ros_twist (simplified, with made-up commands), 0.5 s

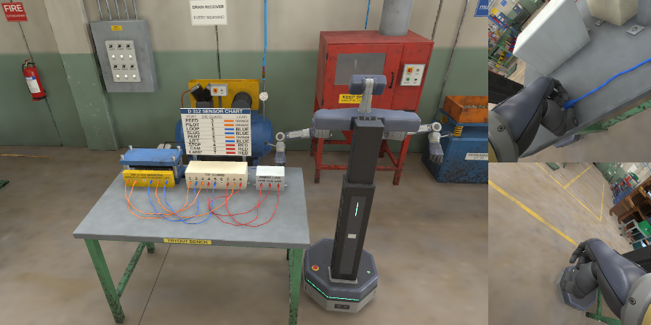R 283 -571 78, 0 -3 -100, -100 -3 0, 9, tips 17 30 107, 18 64 108, 6 44 74, -10 40 66, -22 39 59. L 240 476 -5, 0 3 -100, 100 2 0, 8, tips 18 -31 106, 18 -62 106, 7 -45 63, -10 -42 56, -22 -42 51. Base. Camera -1737 416 1232, 85 13 -51, 13 -99 -3

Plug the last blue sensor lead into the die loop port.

right_twist: {linear: {x: 0.000, y: 0.000, z: 0.000}, angular: {x: 0.00, y: 0.00, z: 0.00}}
right_gripper: {position: 0.009}
right_thumb: {thumb_x: 0.000, thumb_y: 0.000, thumb_z: 0.000}
right_index: {index_x: 0.000, index_y: 0.000, index_z: 0.000}
right_middle: {middle_x: 0.000, middle_y: 0.000, middle_z: 0.000}
right_ring: {ring_x: 0.000, ring_y: 0.000, ring_z: 0.000}
right_little: {little_x: 0.000, little_y: 0.000, little_z: 0.000}
left_twist: {linear: {x: 0.006, y: 0.001, z: 0.082}, angular: {x: 0.00, y: 0.00, z: -0.09}}
left_gripper: {position: 0.008}
left_thumb: {thumb_x: 0.000, thumb_y: 0.000, thumb_z: 0.000}
left_index: {index_x: 0.000, index_y: 0.000, index_z: 0.000}
left_middle: {middle_x: 0.000, middle_y: 0.004, middle_z: 0.015}
left_ring: {ring_x: 0.000, ring_y: 0.004, ring_z: 0.012}
left_little: {little_x: 0.000, little_y: 0.003, little_z: 0.009}
cmd_vel: {linear: {x: 0.000, y: 0.000}, angular: {z: 0.000}}
